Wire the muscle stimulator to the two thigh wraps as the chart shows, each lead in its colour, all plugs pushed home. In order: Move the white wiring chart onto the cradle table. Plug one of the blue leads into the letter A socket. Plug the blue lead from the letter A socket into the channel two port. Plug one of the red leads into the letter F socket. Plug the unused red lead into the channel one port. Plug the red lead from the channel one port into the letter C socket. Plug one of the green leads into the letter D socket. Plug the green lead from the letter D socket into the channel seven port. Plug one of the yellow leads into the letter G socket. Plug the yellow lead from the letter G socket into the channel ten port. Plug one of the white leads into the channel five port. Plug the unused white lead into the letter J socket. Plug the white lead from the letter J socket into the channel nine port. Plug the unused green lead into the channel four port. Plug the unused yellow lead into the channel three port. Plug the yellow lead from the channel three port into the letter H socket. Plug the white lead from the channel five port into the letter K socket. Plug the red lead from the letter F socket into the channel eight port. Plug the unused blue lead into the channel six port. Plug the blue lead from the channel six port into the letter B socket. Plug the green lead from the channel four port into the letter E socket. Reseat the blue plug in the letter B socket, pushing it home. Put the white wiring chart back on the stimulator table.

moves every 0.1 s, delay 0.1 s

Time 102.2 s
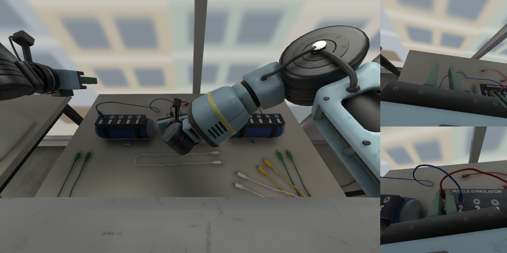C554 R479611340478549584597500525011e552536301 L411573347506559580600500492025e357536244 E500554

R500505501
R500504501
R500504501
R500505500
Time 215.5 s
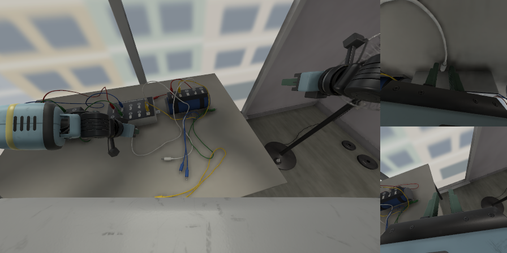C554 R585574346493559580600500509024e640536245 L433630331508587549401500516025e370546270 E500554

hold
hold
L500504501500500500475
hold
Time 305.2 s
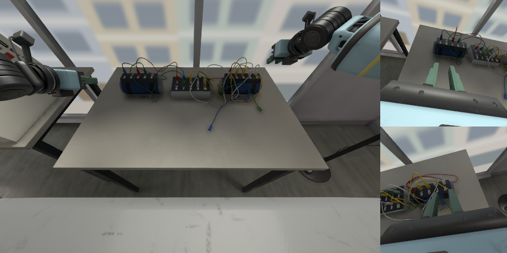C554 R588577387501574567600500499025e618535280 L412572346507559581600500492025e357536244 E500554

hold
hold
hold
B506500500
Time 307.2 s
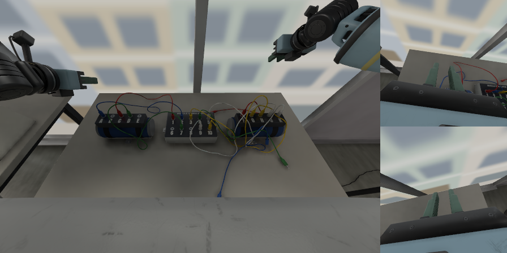C554 R588576386501577564600500499025e617534279 L412573346507559580600500492025e357536243 E500554

hold
hold
hold
hold
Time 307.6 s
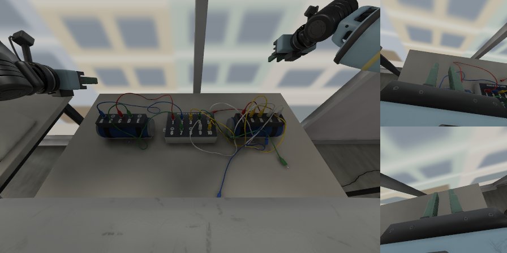C554 R588575386501577564600500499025e617534280 L412572346507559581600500492025e357536245 E500554

hold
hold
R494505497498503500500
R486513495495507500500
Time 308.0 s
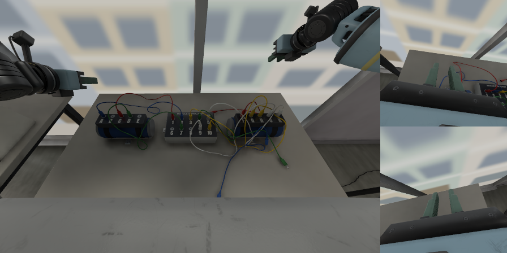C554 R588576386502577564600500498025e617534280 L412572346507559581600500492025e357536244 E500554

R476522491490514501500
R470527488485521503500
R467529486483524505500
R467529485482526506500
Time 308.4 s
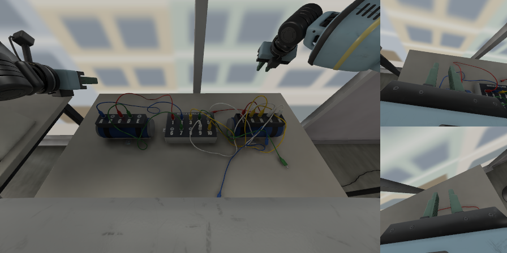C554 R577586382512587548597500474025e609534287 L412572346507559581600500492025e357536244 E500554

R468527485482527508500
R467526486483527510500e459511520
R467526486484527512500e462513517
R465526487485527514500e467516511
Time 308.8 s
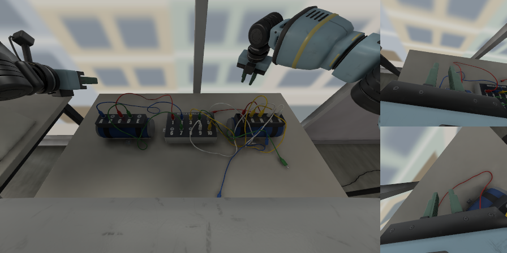C554 R562598375513598517578500437025e591538296 L412572346507559581600500492025e357536244 E500554

R463526487487526515500
R462527488489525516500
R464526489491522515500
R467523491494518513500
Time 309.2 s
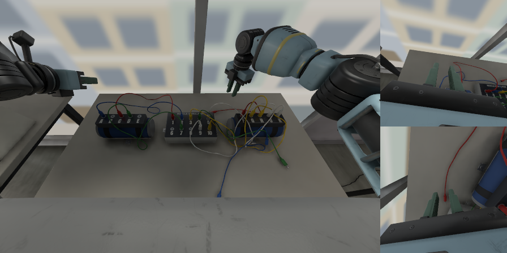C554 R546610370492600496547500412025e579546300 L412572346507559581600500492025e357536244 E500554

R475517493497512508500
R484511496499507505500
R493505498
hold
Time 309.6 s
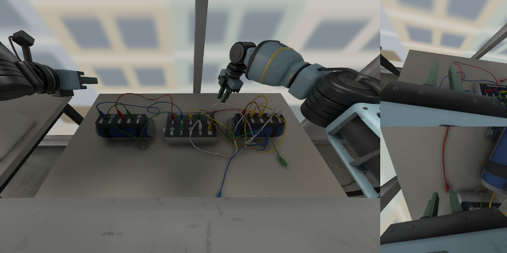C554 R536616367481598494532500405025e578553301 L412572346507559581600500492025e357536244 E500554

R500500500500500500500
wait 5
R501499500
hold
R500499500
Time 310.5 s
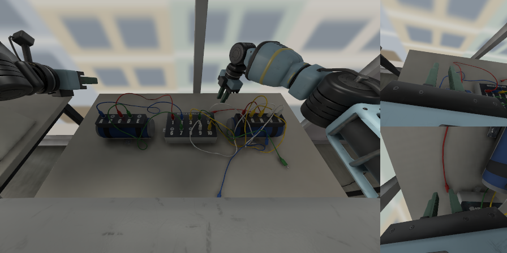C554 R536616367480598494532500405025e578553300 L412572346507559581600500492025e357536244 E500554

hold
hold
R498505498499500501500
R495510496499500502500
R491518494498499505500
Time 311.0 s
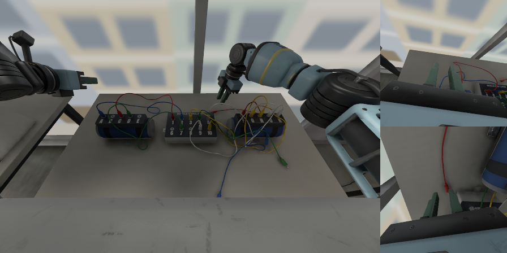C554 R536617366479598493532500405025e578553300 L412572346507559581600500492025e357536244 E500554

R489523493497499507500
R489525493497499508500e498515498
R490523494498499507500
R493520496
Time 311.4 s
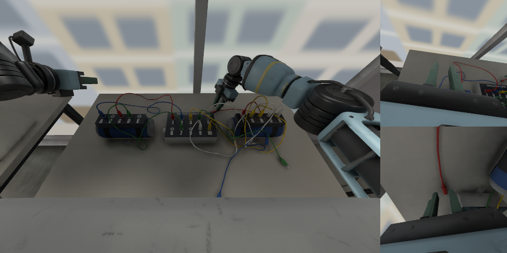C554 R531627363470595489534500406025e578559300 L412572346507559581600500492025e357536244 E500554

R495517498
R498511499
R499507499
hold
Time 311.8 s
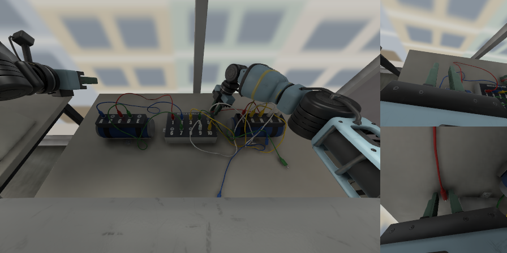C554 R529633362468594488534500406025e576564299 L412572346507559581600500492025e357536244 E500554

hold
R500504500499500500475
hold
hold
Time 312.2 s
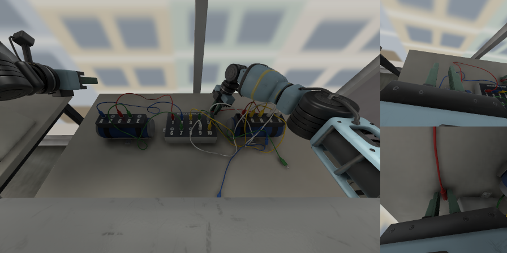C554 R529633363468594488534500406013e575564300 L412572346507559581600500492025e357536245 E500554

R500504499500500500500
hold
hold
R501494499500500498500
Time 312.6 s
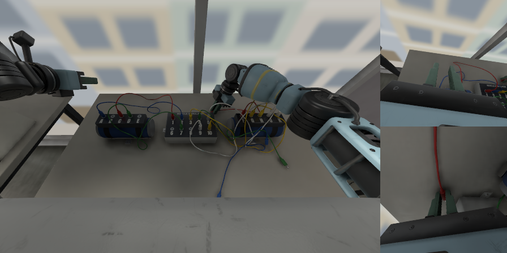C554 R529633363468594488534500406011e575564300 L412572346507559581600500492025e357536245 E500554

R502482500501500496500
R505463502503500492500
R507451502505499487500e507463503
R504447498506495484500e502458503
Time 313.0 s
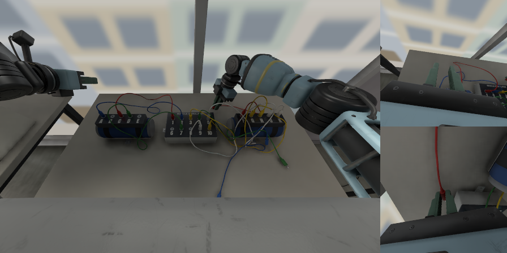C554 R531622363476597491534500406011e578559300 L412572346507559581600500492025e357536244 E500554

R500449493507490483500
R495459486508485482500
R491468482510480481500
R487477480512477481500
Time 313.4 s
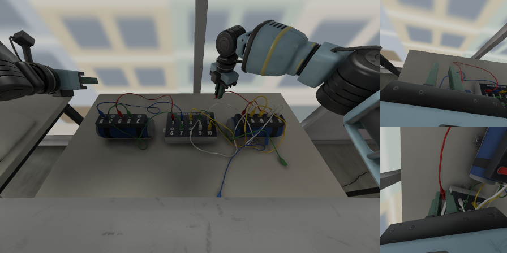C554 R530602359503600502550500414011e579542300 L412573346507559581600500492025e357536244 E500554

R484482479514476482500e497474497
R483488479516475483500e496476497
R481491479517474485500e496479497
R480494479518475487500
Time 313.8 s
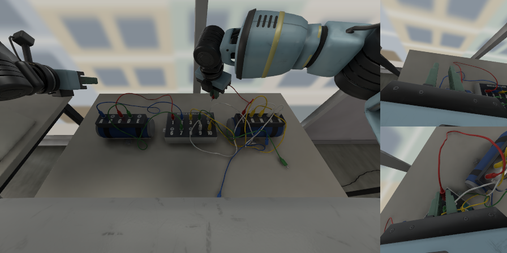C554 R524595351522594526576500435011e578531299 L412572346507559581600500492025e357536244 E500554

R479495479520475489500
R477497478521474491500
R476498478522474493500
R475501478523475495500
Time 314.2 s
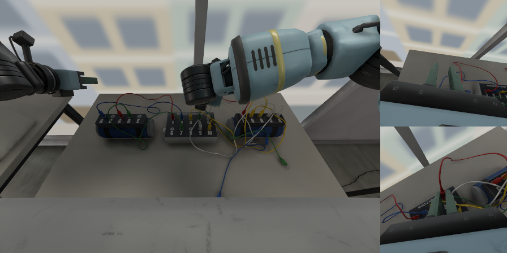C554 R513592340517574565597500474011e576525298 L412572346507559581600500492025e357536244 E500554

R474504478523474497500
R475513480522475500500
R478522482521477502500
R485529488516483502500
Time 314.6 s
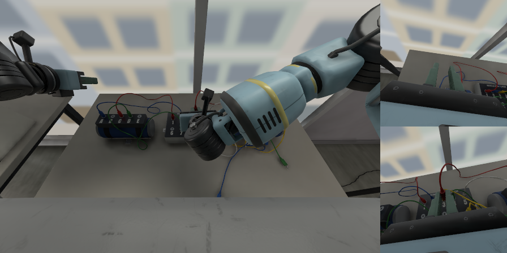C554 R502596331490547588599500512011e571526299 L412572346507559581600500492025e357536244 E500554

R492532494509489502500
R496525499504494501500e500529503
R499517500e505524502
R500508501
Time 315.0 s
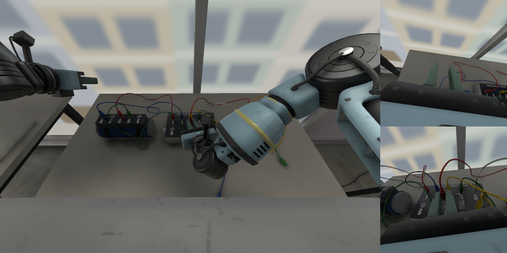C554 R499608328476535590597500526011e567539302 L412573346507559581600500492025e357536244 E500554

hold
hold
hold
hold
R501502499501500501500
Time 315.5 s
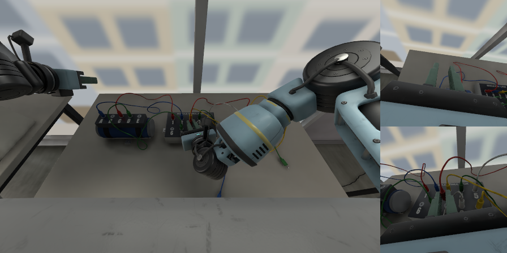C554 R499609328476535590597500526011e568541302 L412572346507559581600500492025e357536244 E500554

R501503497
R500504497502500500500e500510500
R500505497502500500500e502513500
R500505499e504513500
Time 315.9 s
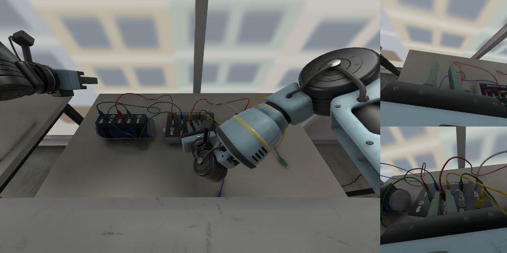C554 R499610327475533591597500526011e568544302 L412572346507559581600500492025e357536244 E500554

R499505500e504511500
R499504501e503507500
R499504501
R500505501
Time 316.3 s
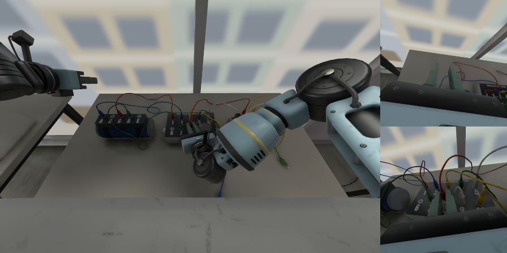C554 R499612327476532591597500526011e570548302 L412572346507559581600500492025e357536244 E500554

R500506500
R500509500
R500513500e503514499
R499512501e506517498
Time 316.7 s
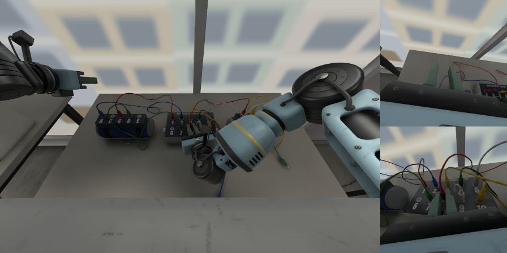C554 R499614327476532592597500526011e569550302 L412572346507559581600500492025e357536244 E500554

R499513501e505516498
Re504509499
hold
hold
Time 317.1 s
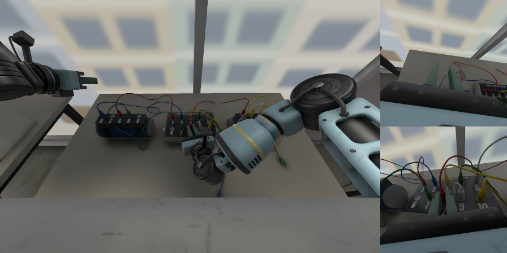C554 R499616328476530592597500525011e571556302 L412572346507559581600500492025e357536245 E500554

hold
R499510501
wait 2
R499504501498500500500
R499499501
R499498500
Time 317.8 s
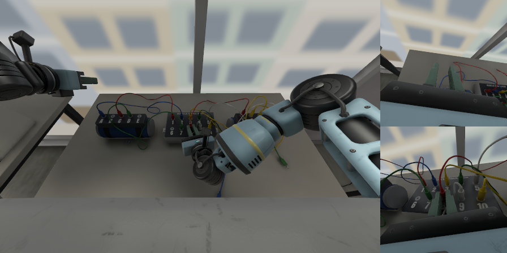C554 R499616328476530592597500525011e571556302 L412572346507559581600500492025e357536245 E500554

hold
hold
hold
hold
R499498500501500500510
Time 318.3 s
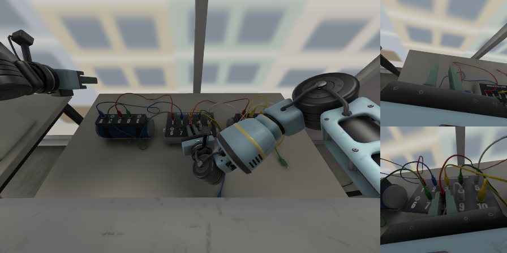C554 R499616327476532592597500525011e572555301 L412572346507559581600500492025e357536244 E500554

hold
hold
hold
R502500495
